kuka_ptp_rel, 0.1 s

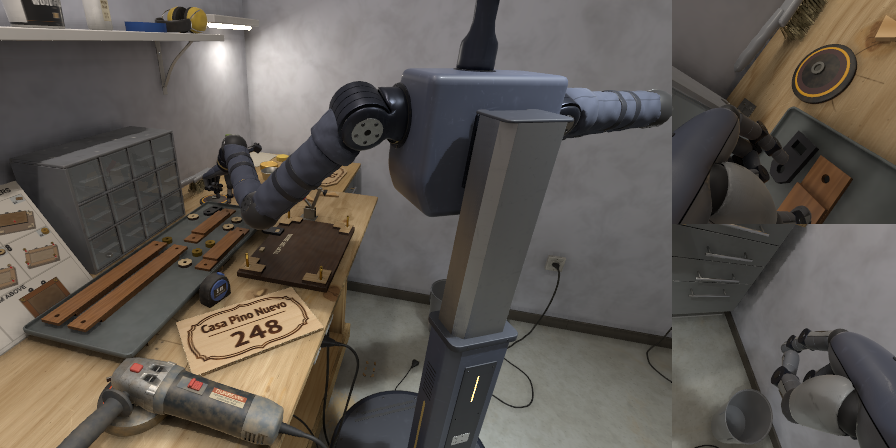R joints 24 93 -48 113 68 -31 22, 452 -426 136, 0 0 -100, 98 20 0, 0, tips 33 78 94, 29 109 122, 5 40 64, -10 38 59, -22 37 54. L joints 23 35 2 82 15 -75 29, 584 508 91, 0 0 -100, -81 -59 0, 27, tips 15 -18 124, 15 -76 125, 7 -44 74, -10 -40 66, -21 -39 60. Torso joints 829. Base. Camera -638 480 586, 86 -26 -45, -27 -96 4

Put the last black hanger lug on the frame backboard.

L: PTP_REL {A1 3.00, A2 -0.86, A3 -0.64, A4 -4.13, A5 -2.98, A6 0.15, A7 2.64}
L: GRIP(26.4)
